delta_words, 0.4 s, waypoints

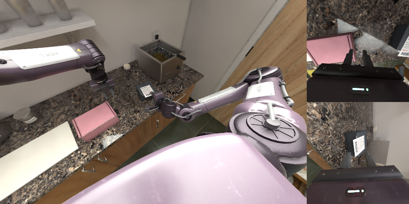R -2 511 411, -37 51 78, -22 -86 46, 42. L -258 469 385, 0 100 0, 89 0 45, 30. Base. Camera 630, 0 81 58, 100 0 0

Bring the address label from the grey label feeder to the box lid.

R left 15 down 21 away 34 tipaway 0 L right 2 away 1 tipaway 0
